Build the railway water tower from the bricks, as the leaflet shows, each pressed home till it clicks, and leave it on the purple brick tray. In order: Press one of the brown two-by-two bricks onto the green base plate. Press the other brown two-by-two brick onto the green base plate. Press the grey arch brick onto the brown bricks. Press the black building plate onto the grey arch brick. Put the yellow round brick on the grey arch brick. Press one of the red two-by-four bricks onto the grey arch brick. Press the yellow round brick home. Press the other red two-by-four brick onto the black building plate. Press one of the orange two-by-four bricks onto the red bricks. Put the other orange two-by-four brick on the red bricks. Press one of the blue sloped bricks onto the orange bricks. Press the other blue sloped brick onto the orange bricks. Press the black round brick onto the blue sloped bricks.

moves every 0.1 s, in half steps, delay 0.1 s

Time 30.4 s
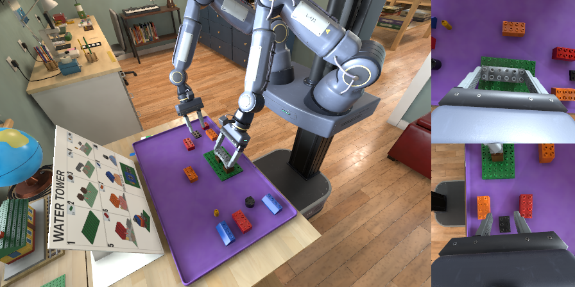C543 R468645427525588460415500447047e483528483 L495645384455586475451500587094e538529437

L502508499
L502510499
L502512501
L502518501501500498500
hold
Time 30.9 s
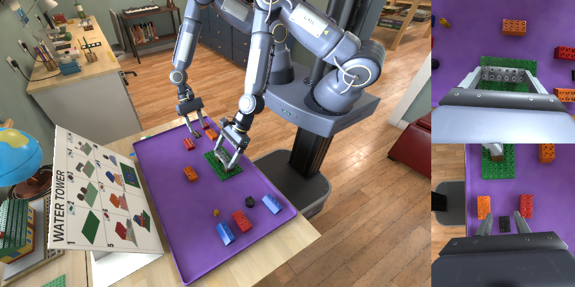C543 R468645427525588460415500447047e483527483 L495647383454585475451500587095e537531439

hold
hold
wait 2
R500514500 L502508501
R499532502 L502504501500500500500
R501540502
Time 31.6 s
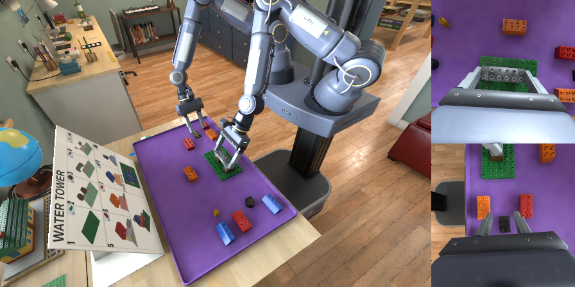C543 R468646427525588460415500447047e482529482 L495647383455585475451500587094e537532438

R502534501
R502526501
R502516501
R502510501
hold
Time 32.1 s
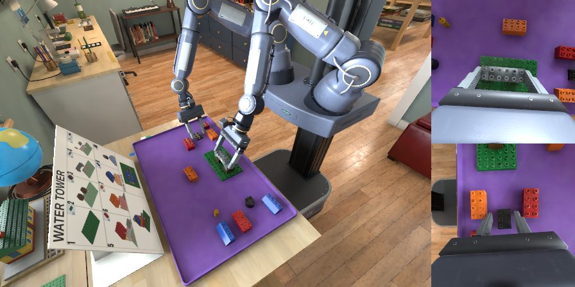C543 R468654428525588460415500447047e479535482 L495647383454585475451500587094e537532439

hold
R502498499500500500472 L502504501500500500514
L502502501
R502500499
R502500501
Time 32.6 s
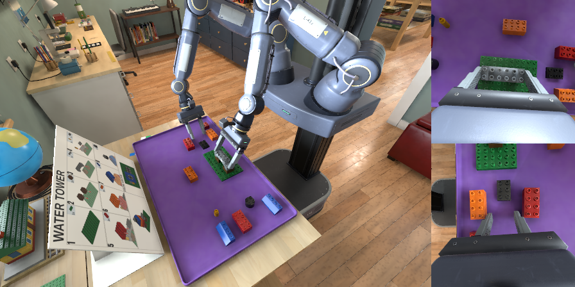C543 R468655428525588460415500447047e479536481 L495647384454585475451500587099e537532439

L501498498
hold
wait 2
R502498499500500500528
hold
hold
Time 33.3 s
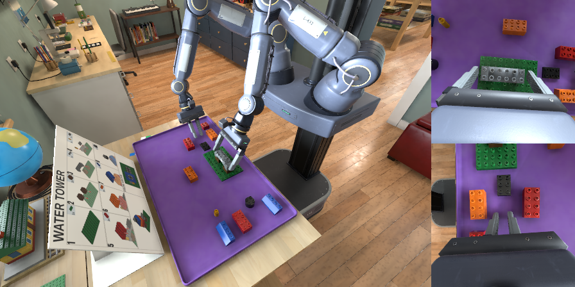C543 R468655428526588459415500447019e479536482 L495647383455585475451500587108e537532439

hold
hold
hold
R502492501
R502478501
